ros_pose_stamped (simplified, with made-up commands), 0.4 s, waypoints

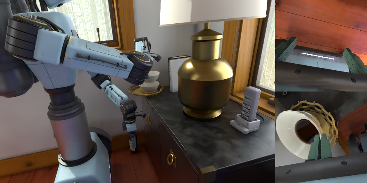R 441 158 677, 16 33 -93, -39 -85 -36, 3. L 293 19 362, 0 0 -100, 0 -100 0, 110. Camera 197 -754 955, 18 91 -36, 97 -23 -8
right_pose: {position: {x: 0.4413, y: 0.1580, z: 0.6772}, orientation: {x: -0.959, y: 0.213, z: -0.046, w: 0.180}}
right_gripper: {position: 0.0033}
left_pose: {position: {x: 0.2929, y: 0.0195, z: 0.3621}, orientation: {x: 1.000, y: 0.000, z: 0.000, w: 0.000}}
left_gripper: {position: 0.1100}

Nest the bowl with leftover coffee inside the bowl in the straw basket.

right_pose: {position: {x: 0.4513, y: 0.1992, z: 0.6602}, orientation: {x: -0.961, y: 0.202, z: -0.046, w: 0.184}}
right_gripper: {position: 0.0002}
left_pose: {position: {x: 0.2928, y: 0.0195, z: 0.3623}, orientation: {x: 1.000, y: 0.000, z: 0.000, w: 0.000}}
